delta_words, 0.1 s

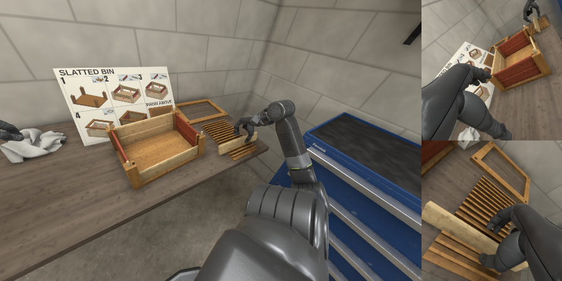R 202 403 517, 0 100 0, -56 0 83, 45, tips 14 17 125, 24 77 126, 7 77 125, -10 41 66, -22 39 59. L -424 263 189, 20 94 29, -53 35 -77, 96, tips 15 12 123, 21 -106 124, 4 -106 125, -13 -107 122, -28 -104 102. Base. Head -54 36. Camera 476, 8 65 75, 99 -13 0

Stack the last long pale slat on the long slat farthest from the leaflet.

R down 7 open 1t500500500i500500500m500500500r500500500l500500500 L right 0 B500500500 E501500
